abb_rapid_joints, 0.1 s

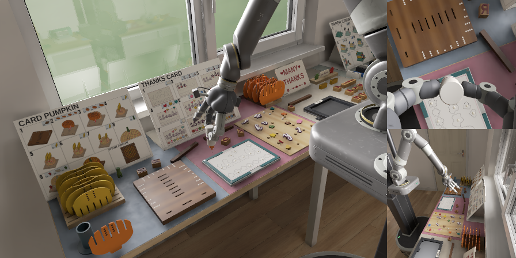R joints -9 27 13 126 36 20 -3, 493 254 159, 12 36 -92, 94 -33 0, 25, tips 0 -27 157, 30 109 170, 0 22 160, -30 109 170. Torso joints 782. Base. Camera -277 681 701, 78 -37 -51, -48 -87 -10
MoveAbsJ [-9.2,27.5,13.3,125.6,35.9,19.9,-3.5], vmax, fine, tool0;
g_MoveTo 25.3;
Set_thumb [0.0,-26.6,157.3];
Set_index [30.3,108.9,169.7];
Set_middle [0.0,21.9,159.9];
Set_ring [-30.3,108.9,169.7];
Set_torso [781.7];
Set_base [0.0,0.0,0.0];

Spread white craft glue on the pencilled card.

MoveAbsJ [-19.0,28.0,12.1,124.4,36.0,14.3,12.6], vmax, fine, tool0;
g_MoveTo 10.7;
Set_thumb [0.0,-24.0,156.2];
Set_index [30.3,111.0,168.2];
Set_middle [0.0,16.3,157.4];
Set_ring [-30.3,111.0,168.2];
Set_base [0.2,0.0,0.0];
